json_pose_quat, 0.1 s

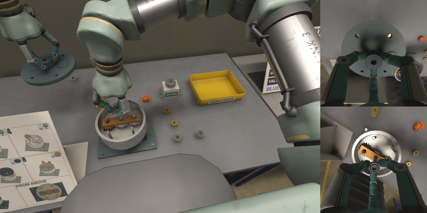R 407 64 196, 0 11 -99, 0 -99 -11, 22, tips 0 -17 146, 18 9 147, -18 9 146. L 589 276 260, 0 0 -100, 50 -87 0, 33, tips 0 25 145, 22 -12 146, -20 -12 146. Camera 102 -11 574, 60 -12 -79, -18 -98 0
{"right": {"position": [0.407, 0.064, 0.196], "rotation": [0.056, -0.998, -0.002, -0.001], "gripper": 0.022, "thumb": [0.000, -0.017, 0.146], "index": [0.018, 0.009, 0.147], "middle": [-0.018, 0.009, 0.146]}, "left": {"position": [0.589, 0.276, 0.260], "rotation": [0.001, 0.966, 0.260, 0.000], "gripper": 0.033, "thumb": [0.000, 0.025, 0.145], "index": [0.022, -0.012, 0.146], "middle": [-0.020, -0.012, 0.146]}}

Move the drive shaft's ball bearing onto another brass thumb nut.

{"right": {"position": [0.411, 0.027, 0.218], "gripper": 0.007, "thumb": [0.000, -0.006, 0.140], "index": [0.000, 0.001, 0.138], "middle": [-0.001, 0.001, 0.137]}, "left": {"position": [0.589, 0.275, 0.263], "rotation": [0.000, 0.966, 0.260, 0.001], "gripper": 0.018, "thumb": [0.001, -0.002, 0.130], "index": [-0.014, 0.012, 0.116], "middle": [0.011, 0.004, 0.126]}}
